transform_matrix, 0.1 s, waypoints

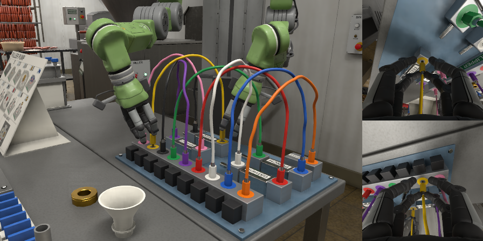R 576 -84 90, -25 23 -94, -67 -74 0, 23, tips 18 -20 147, 18 19 146, -18 10 147, -18 -9 146. L 456 113 90, 2 -35 -94, 100 5 0, 23, tips 18 19 147, 18 -20 146, -18 -10 146, -18 9 146. Base. Camera 1271 262 355, -90 -32 -29, -34 94 0
right matrix: 0.694 -0.675 -0.252 0.576 -0.634 -0.738 0.230 -0.084 -0.342 0.000 -0.940 0.090; gripper: 0.023; thumb: 0.018 -0.020 0.147; index: 0.018 0.019 0.146; middle: -0.018 0.010 0.147; ring: -0.018 -0.009 0.146
left matrix: -0.044 0.999 0.016 0.456 0.937 0.047 -0.347 0.113 -0.347 0.000 -0.938 0.090; gripper: 0.023; thumb: 0.018 0.019 0.147; index: 0.018 -0.020 0.146; middle: -0.018 -0.010 0.146; ring: -0.018 0.009 0.146
base: 0.000 0.000 0.000

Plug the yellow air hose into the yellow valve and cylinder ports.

right matrix: 0.695 -0.675 -0.246 0.575 -0.634 -0.738 0.232 -0.084 -0.338 -0.005 -0.941 0.086; gripper: 0.022; index: 0.018 0.019 0.147; middle: -0.018 -0.043 0.094; ring: -0.018 0.044 0.094
left matrix: -0.044 0.999 0.025 0.456 0.936 0.050 -0.347 0.113 -0.348 0.008 -0.937 0.087; thumb: 0.018 0.020 0.147; index: 0.018 -0.020 0.147; middle: -0.018 0.043 0.095; ring: -0.018 -0.043 0.095
